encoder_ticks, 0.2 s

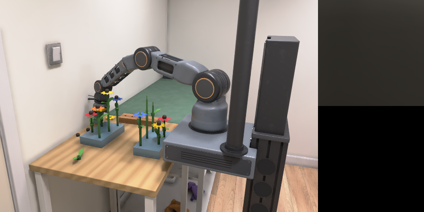R joints 14 69 57 9 43 -39, 676 -129 18, 20 7 -98, 33 -94 0, 28. Torso joints 534. Base. Camera -130 997 544, 36 -88 -31, -93 -38 1
2205,2838,2700,2156,2542,1599,28,534,0,0,2048

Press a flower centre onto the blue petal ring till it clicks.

2205,2838,2700,2156,2542,1599,0,534,0,0,2048
